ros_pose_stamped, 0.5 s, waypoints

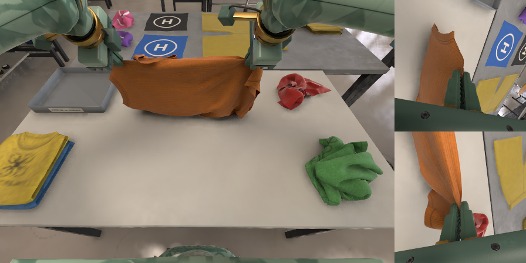R 562 -134 272, 56 0 -83, 83 0 56, 4. L 576 210 261, 57 0 -82, 82 1 57, 3. Base. Head 0 54. Camera 159 0 516, 59 0 -81, 0 -100 0
right_pose: {position: {x: 0.5620, y: -0.1344, z: 0.2721}, orientation: {x: 0.674, y: 0.678, z: 0.208, w: 0.207}}
right_gripper: {position: 0.0036}
left_pose: {position: {x: 0.5763, y: 0.2102, z: 0.2611}, orientation: {x: 0.670, y: 0.679, z: 0.210, w: 0.214}}
left_gripper: {position: 0.0032}
base: {forward: 0.0000, left: 0.0000, turn_left: 0.000}
head: {pan: -0.001, tilt: 0.943}

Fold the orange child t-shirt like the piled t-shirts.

right_pose: {position: {x: 0.5489, y: -0.1342, z: 0.2578}, orientation: {x: 0.677, y: 0.681, z: 0.198, w: 0.196}}
right_gripper: {position: 0.0012}
left_pose: {position: {x: 0.5641, y: 0.2101, z: 0.2480}, orientation: {x: 0.674, y: 0.682, z: 0.199, w: 0.200}}
left_gripper: {position: 0.0005}
